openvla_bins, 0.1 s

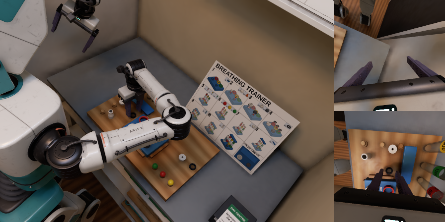R -149 0 1163, -14 60 79, 77 -44 47, 44. L -400 -297 1078, -55 39 74, -79 -52 -32, 128. Base. Camera 993, 14 -60 -78

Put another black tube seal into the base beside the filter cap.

128 129 130 128 128 128 88 128 128 128 128 128 128 255 128 128 128
